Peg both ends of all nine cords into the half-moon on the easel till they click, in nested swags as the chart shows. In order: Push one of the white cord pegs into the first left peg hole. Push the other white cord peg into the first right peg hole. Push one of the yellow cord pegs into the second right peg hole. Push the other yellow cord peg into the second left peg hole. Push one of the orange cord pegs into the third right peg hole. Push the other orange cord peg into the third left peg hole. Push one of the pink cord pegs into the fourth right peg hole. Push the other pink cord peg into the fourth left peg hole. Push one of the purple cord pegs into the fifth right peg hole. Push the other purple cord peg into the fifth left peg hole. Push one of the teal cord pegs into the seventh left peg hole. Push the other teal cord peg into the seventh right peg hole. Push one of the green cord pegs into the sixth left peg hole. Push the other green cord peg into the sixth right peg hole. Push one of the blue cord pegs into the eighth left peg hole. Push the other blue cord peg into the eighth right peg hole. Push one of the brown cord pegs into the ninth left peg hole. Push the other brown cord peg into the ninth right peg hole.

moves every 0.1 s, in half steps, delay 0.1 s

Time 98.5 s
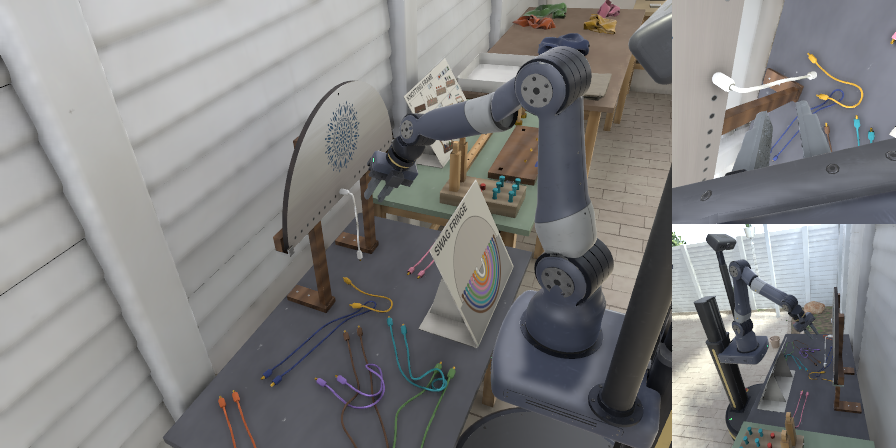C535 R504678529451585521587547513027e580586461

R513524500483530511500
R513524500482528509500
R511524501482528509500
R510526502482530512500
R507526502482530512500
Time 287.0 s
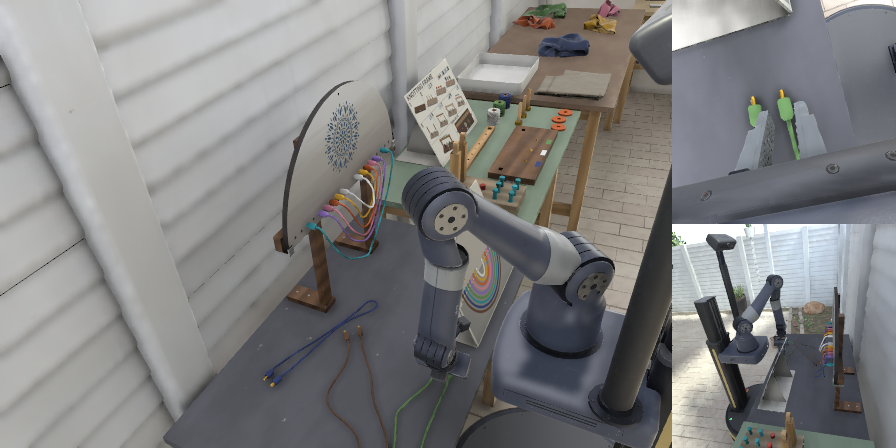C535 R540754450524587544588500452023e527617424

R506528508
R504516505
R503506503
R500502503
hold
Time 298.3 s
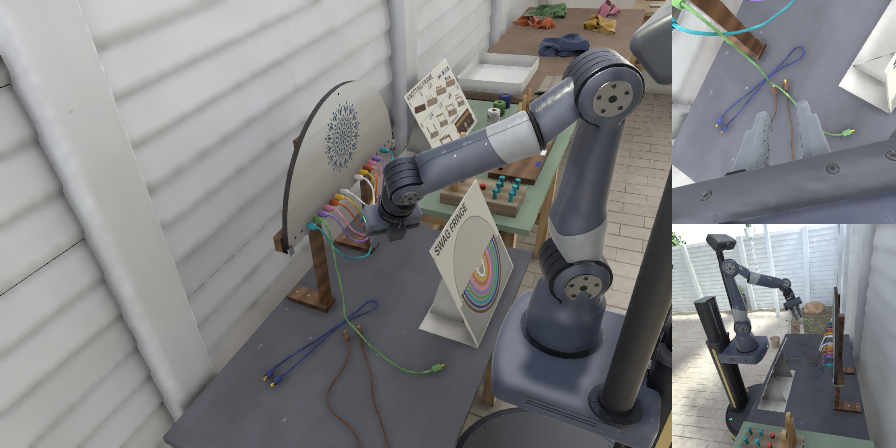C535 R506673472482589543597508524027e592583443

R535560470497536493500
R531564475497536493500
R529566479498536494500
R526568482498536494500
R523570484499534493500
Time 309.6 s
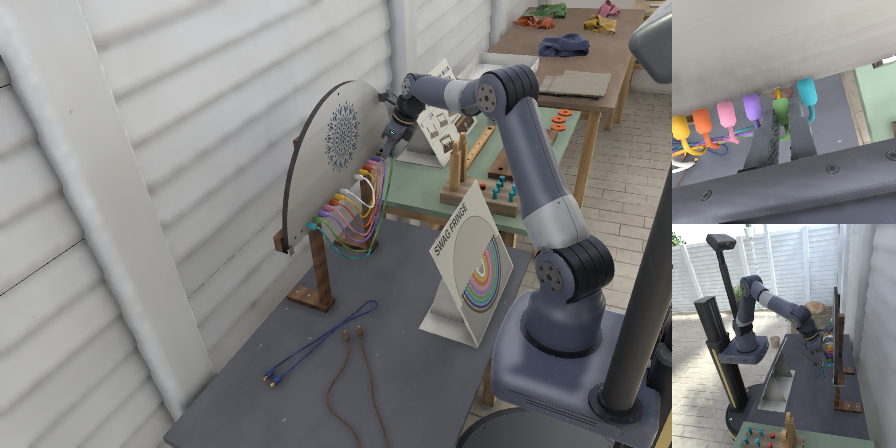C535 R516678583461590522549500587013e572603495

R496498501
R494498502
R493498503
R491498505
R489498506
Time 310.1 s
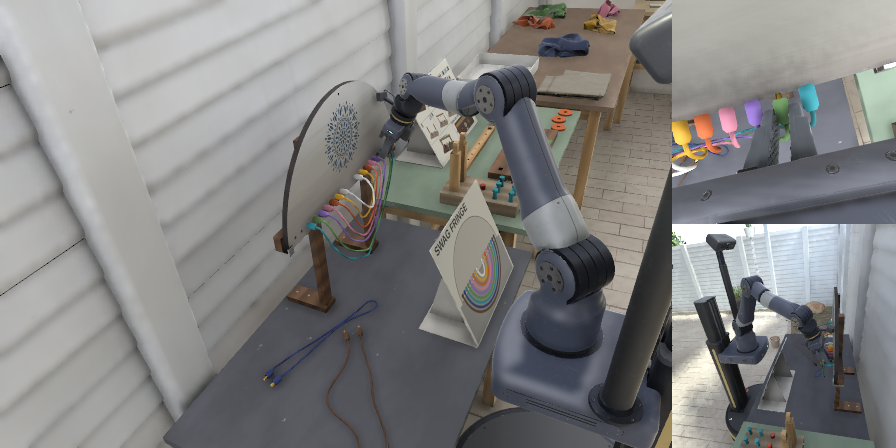C535 R515677583462590521549500587013e571604496

R487498506
R485498507
R483500508
R485498507
hold
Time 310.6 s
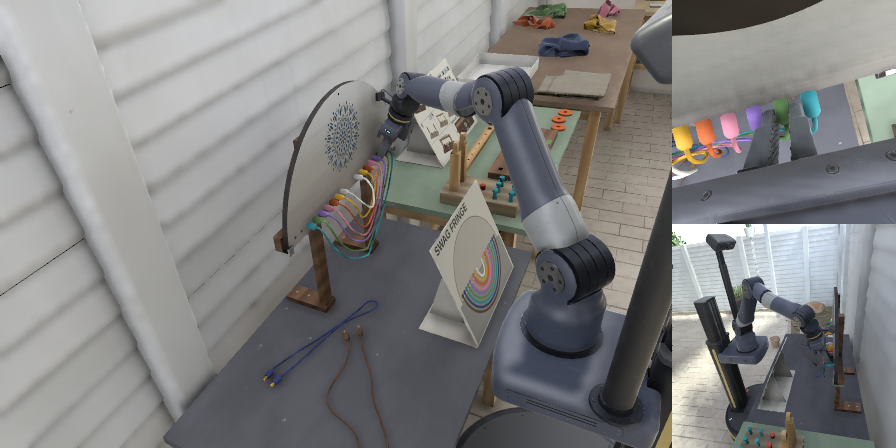C535 R514677584463590521549500587013e570605497

R488498507
R493498503
R496498501
R500498500
R503498497
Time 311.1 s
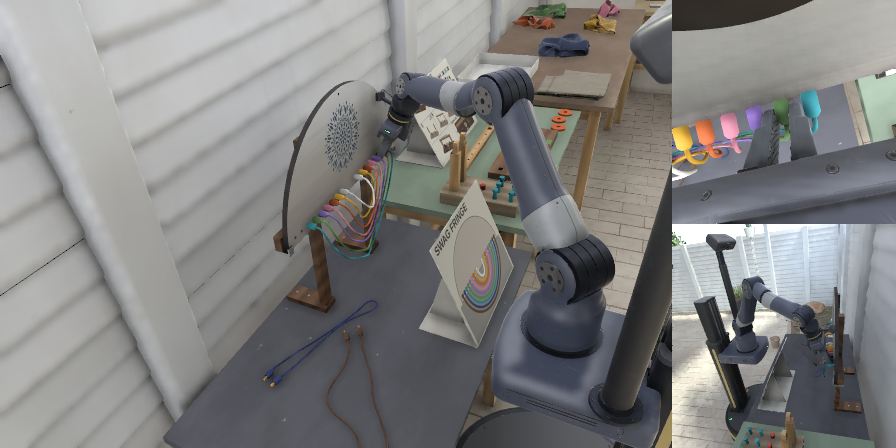C535 R514678584462590522549500587013e570605497

hold
hold
R502498496
hold
hold
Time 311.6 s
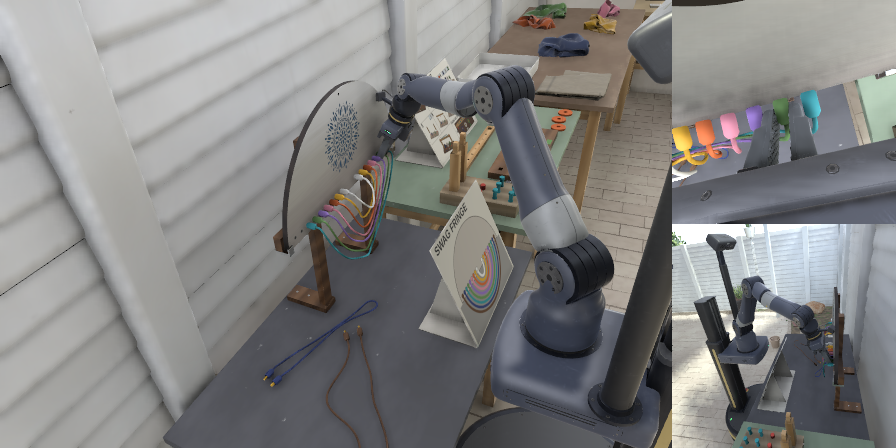C535 R514678584461590522549500587013e571604496

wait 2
R503498497
R503498497498500501510
R503498497500500500506
R503498497500500500500
hold
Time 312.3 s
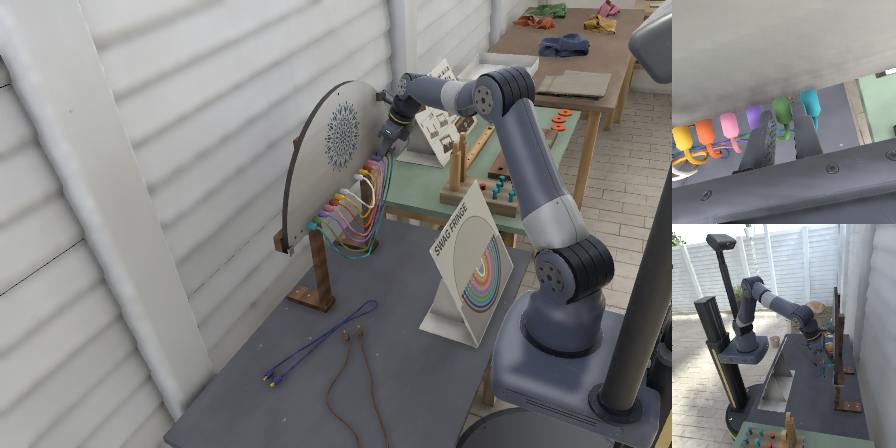C535 R514678584461590522549500587019e571604496

hold
R505492496
R509486492
R516476482
R518474468500500500504
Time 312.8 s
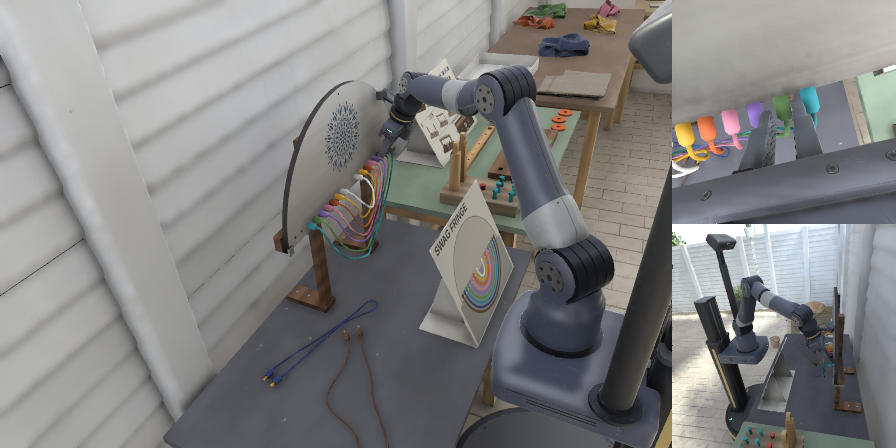C535 R515676583461590522549500587019e571603495

R510482438
R500496413
R490510401
R481524400
R472532402
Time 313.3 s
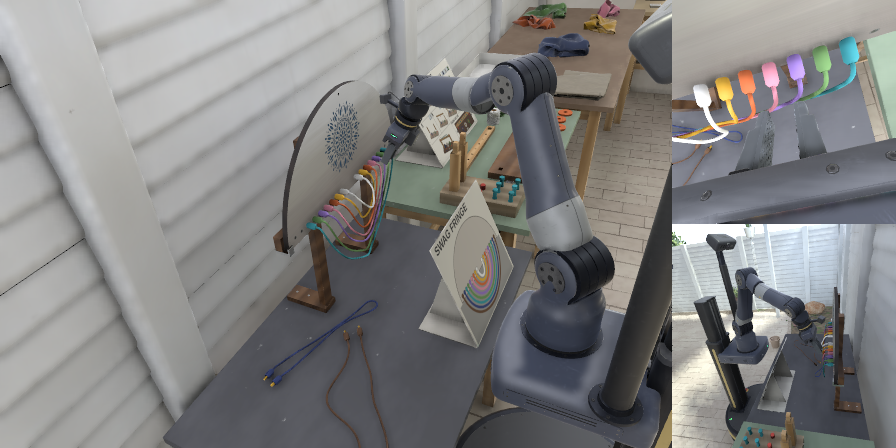C535 R515674566461589522550500587023e575594481

R468536405
R466538409
R461540413
R458544416501494502500
R455546418501490504500
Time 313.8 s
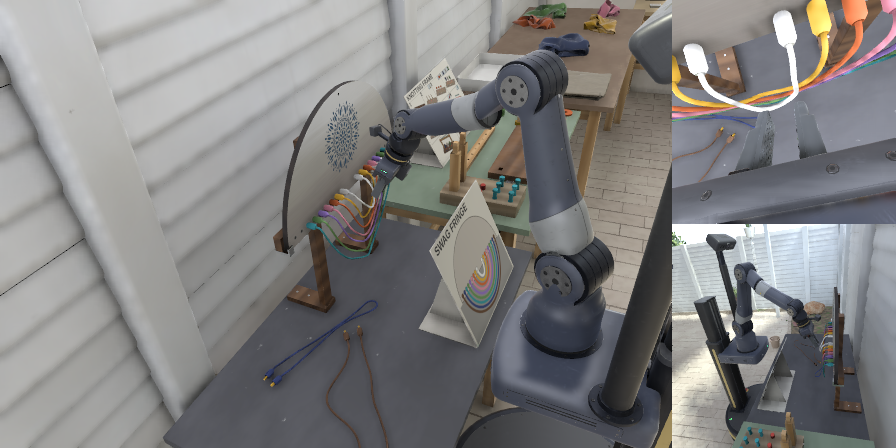C535 R506684540461590522550500587023e574590470

R453546419502482509500
R449546418502474512500
R449546418501470514500
R449544418500468516500
R451544419498466517500
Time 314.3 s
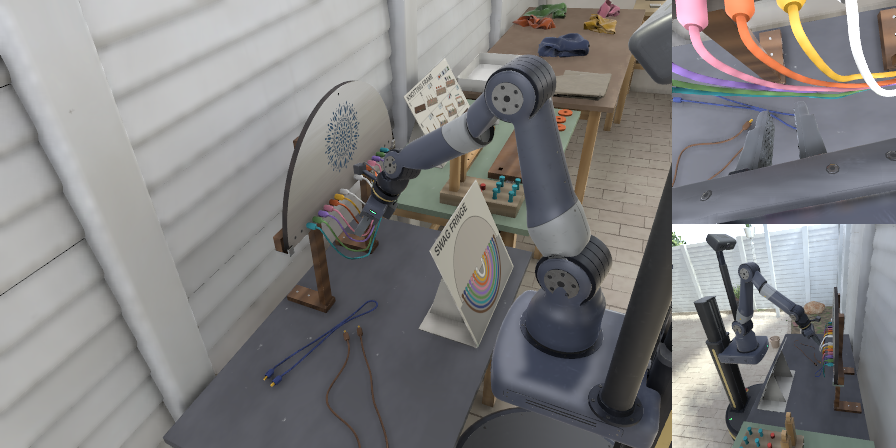C535 R492697518451585516533501595023e568591467

R452542421495466517500
R453542419495464517500
R453540419496464514500
R456540423494466512500
R455542421494464512500
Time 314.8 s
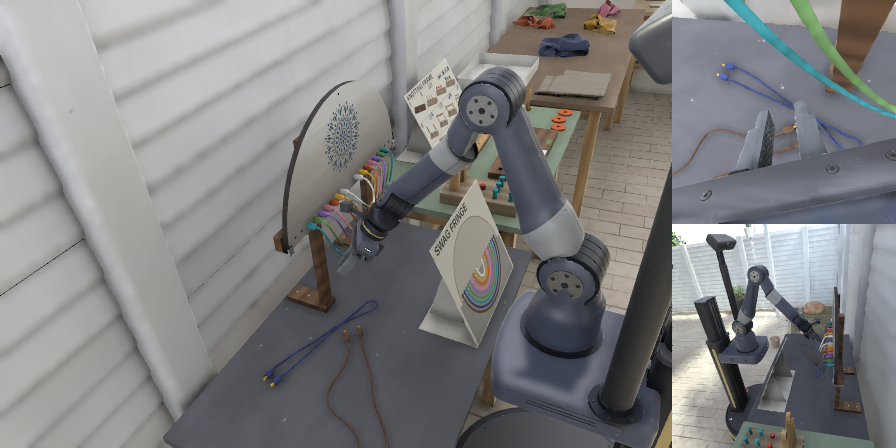C535 R478710496438578496501506600023e557596469

R455542421496464511500
R452544418496464508500
R449546420498464504500
R446548426500464503500
R440550435503466500500
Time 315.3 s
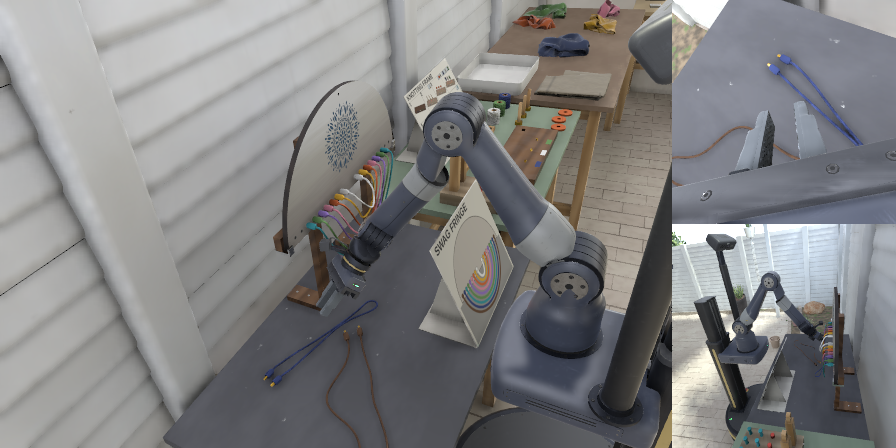C535 R464722474438573472467508594023e540607470

R432552447506468498500
R426552465509470498500
R426554478510472497500
R438554483510478497500
R456552487510482497500
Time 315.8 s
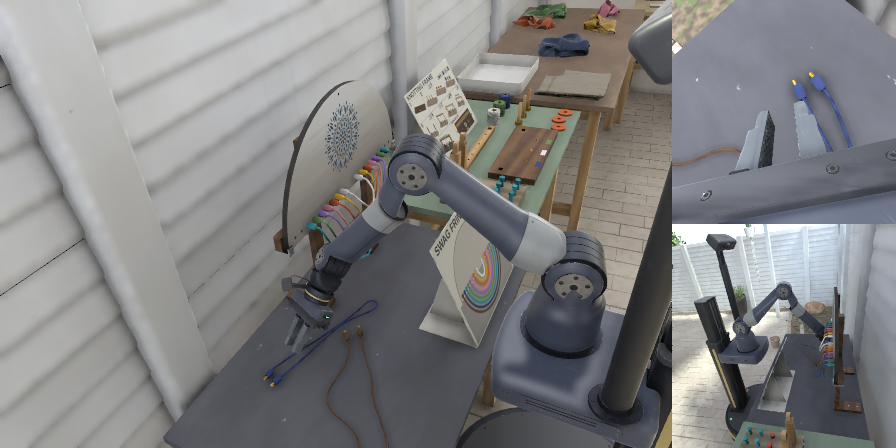C535 R444737461450576459440503580023e523625467

R475542492507488497500
R489530493504492499500
R497514497
hold
hold
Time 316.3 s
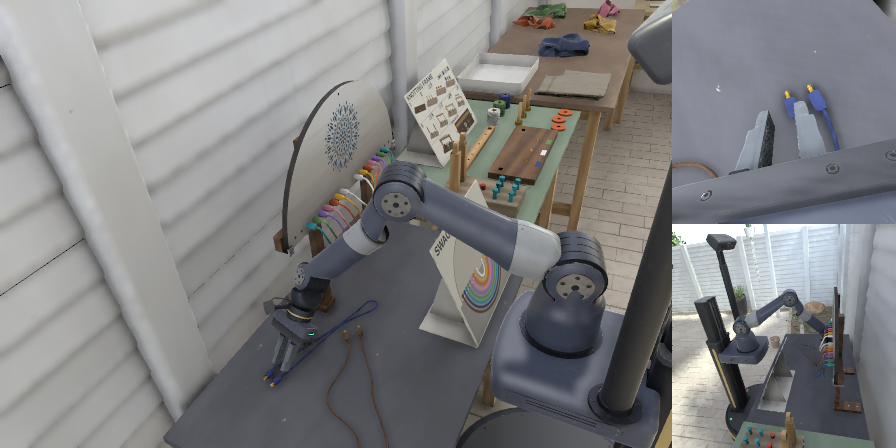C535 R437748458456580459432501573023e516637466

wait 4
R503498503
hold
hold
hold
R497508497500502500500
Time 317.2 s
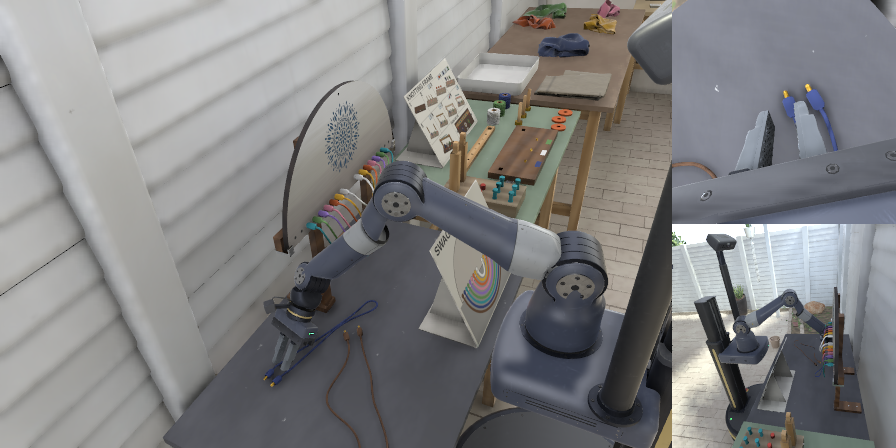C535 R438748459456580459432500573023e516637466

R493522495500506500500
R491532495498510501500
R491536495500510503500
R493532495501506502500
R496524495
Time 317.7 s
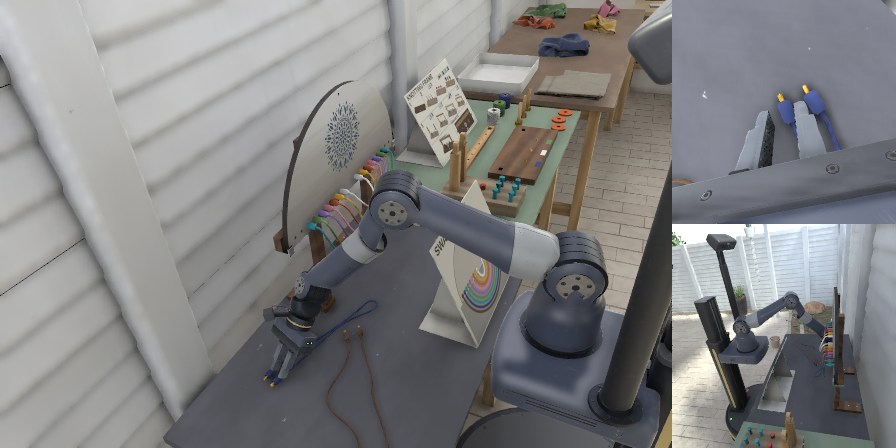C535 R435755458453579461436500577023e514642465

R497514497
R499506498
hold
hold
R503498500500500500477
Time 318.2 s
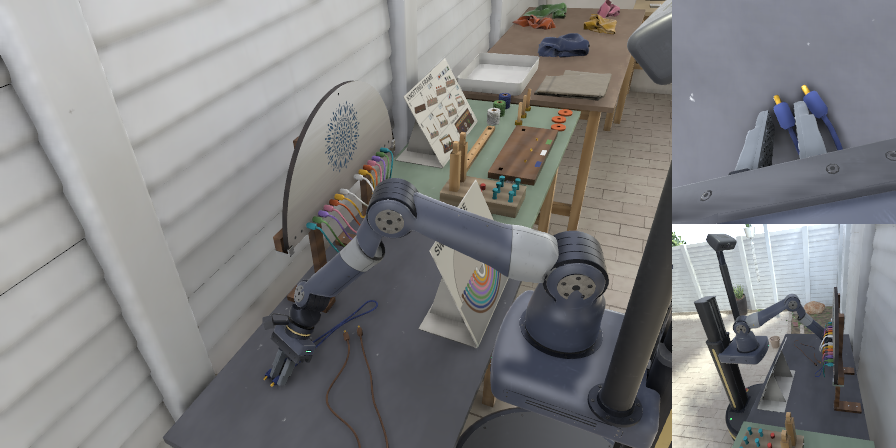C535 R434759457453580462437500578023e512645465

hold
hold
hold
R501496502
R501482502
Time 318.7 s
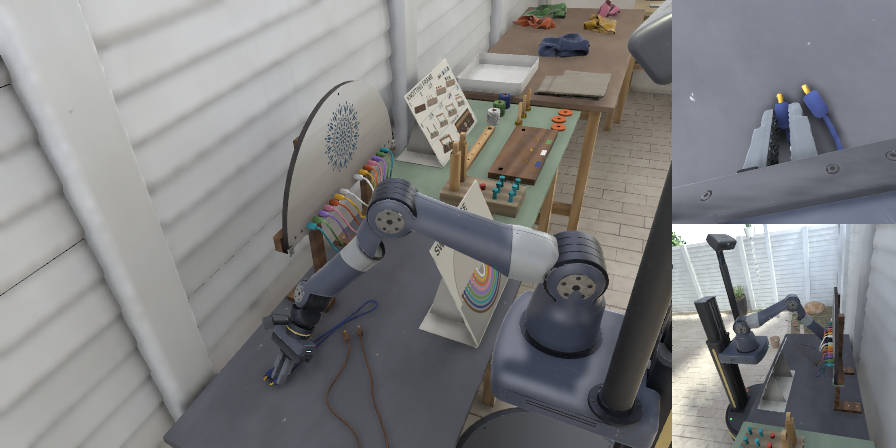C535 R434759457453580462437500578013e512645465

R500466500
R502444499
R504432499
R503444500
R503466500
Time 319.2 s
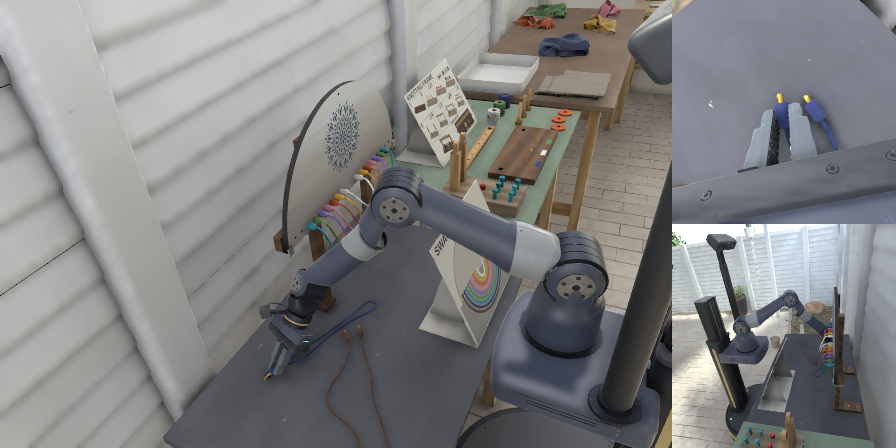C535 R434748457453580462437500578013e515637464

R501484502
hold
hold
hold
R521492494500506500500
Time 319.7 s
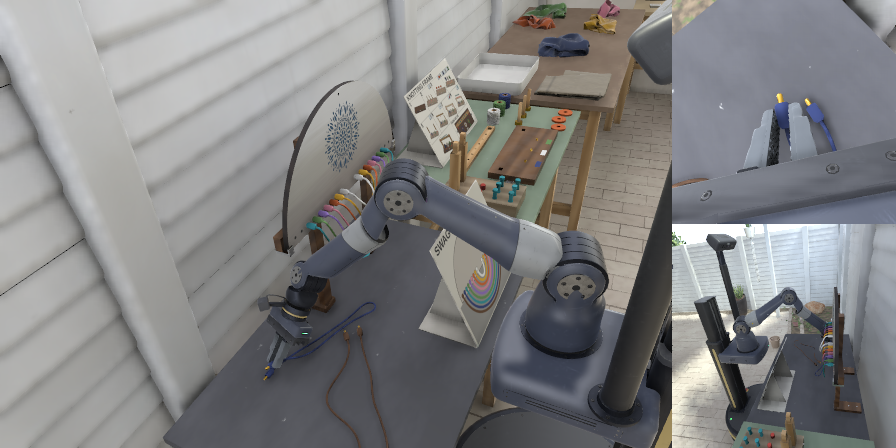C535 R434744457453580462437500578013e517634464

R541486487502512496500
R559476484502518493500
R572468484504522492500
R581456492504528492500
R582444503504532492500
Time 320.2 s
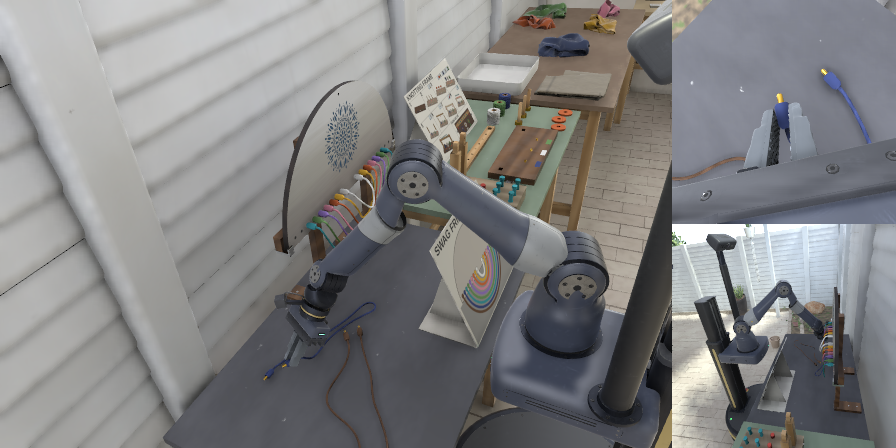C535 R448738453452583471450501587013e523622460

R572432519504534492500
R559426532504534492500
R550426537502534493500
R544424539502536496500
R541420541503536497500
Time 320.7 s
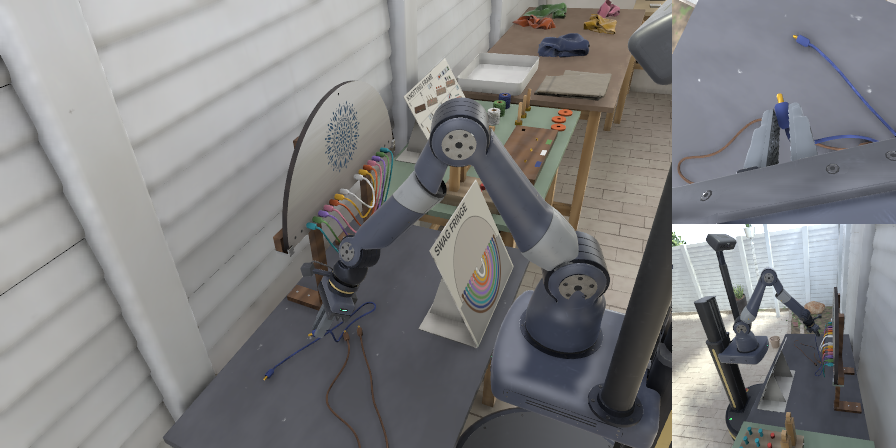C535 R465719460451586489481501598013e541602455

R537420542503536500500
R532420546501536502500
R524420550501536502500
R515418554503538503500
R508418561502536506500
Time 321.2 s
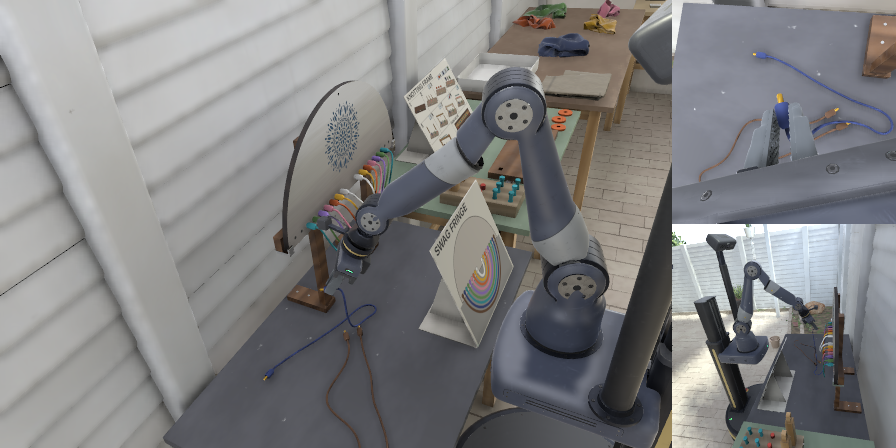C535 R473697472449586508514500599013e562590452

R501416566502536509500
R494420566503534510500
R482440563503528507500
R471460557502522506500
R470484542502516506500
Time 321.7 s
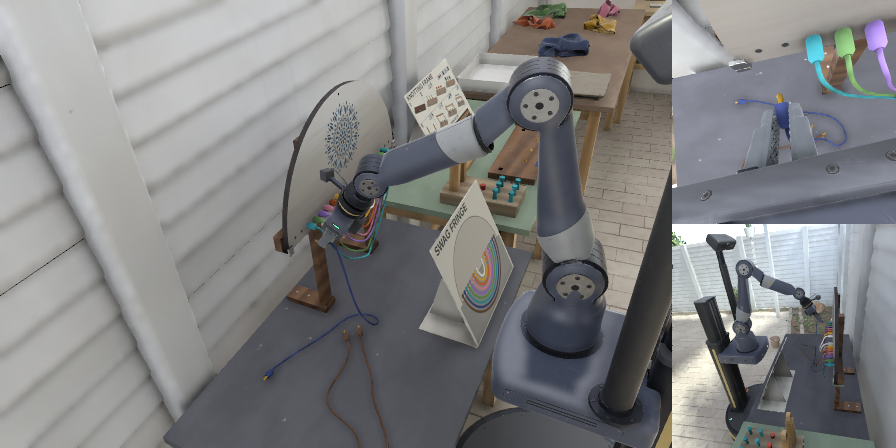C535 R471677489448582525543500590013e572587451

R476498524502512506500
R483506511
R489504506501502502500
R497502503500502500500
hold
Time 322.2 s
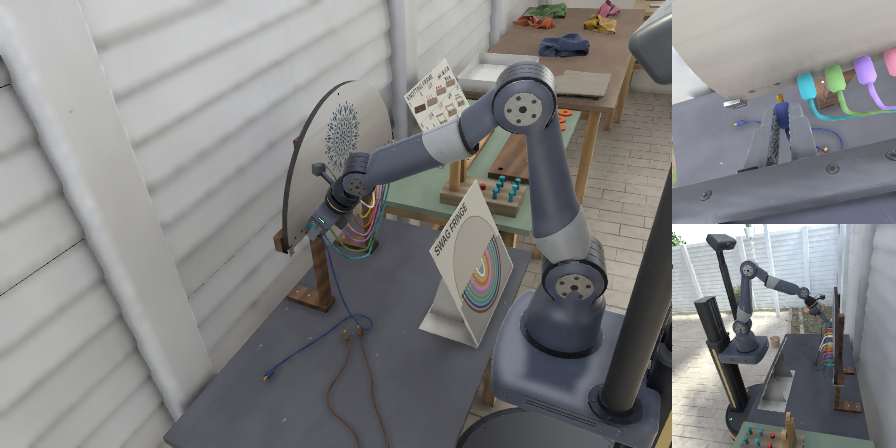C535 R466677494448580530550500587013e567588453

R503498500
hold
hold
hold
hold
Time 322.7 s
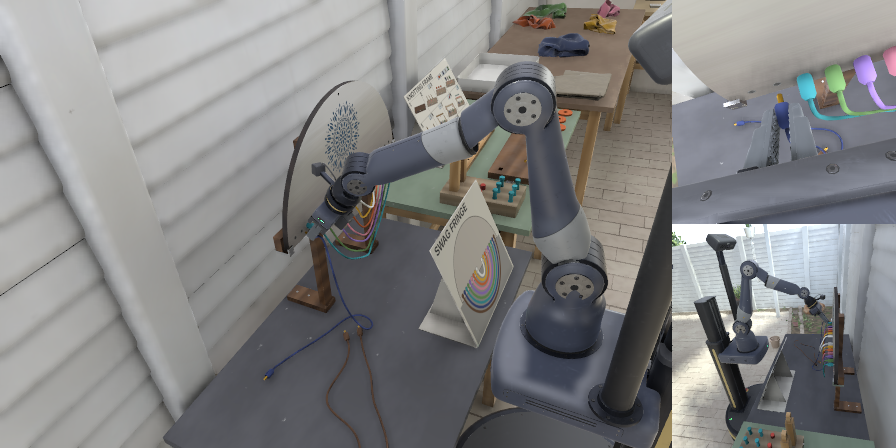C535 R466677494448580530550500587013e566588453

R500498503
R497498503
R494498505
R494498505
R495498507
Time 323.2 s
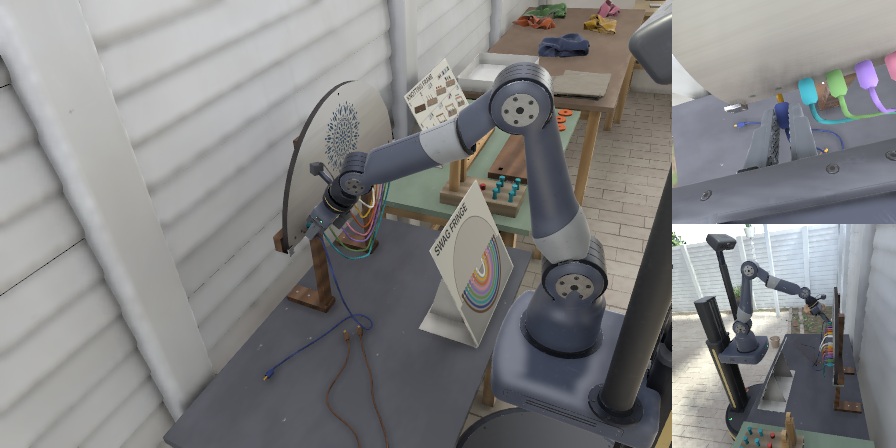C535 R465677495448580530550500587013e566589453

R497500505
R495500504
R495498504
R495498504
R495498504
